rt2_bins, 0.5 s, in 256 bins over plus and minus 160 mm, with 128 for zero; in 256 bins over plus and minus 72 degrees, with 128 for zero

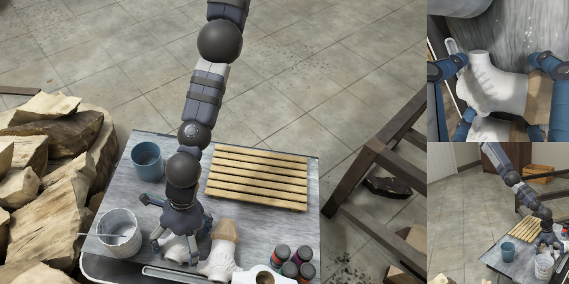R 452 -230 32, 19 -9 -98, -29 95 -15, 114, tips 0 -65 147, 65 0 146, 0 65 146, -65 0 146. Base. Camera 745 -207 815, -59 10 -80, 15 99 1

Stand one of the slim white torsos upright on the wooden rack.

0 115 135 127 132 136 128 124 128 142 127 107 128 126 128 107 126 149 128 126 128 128 128
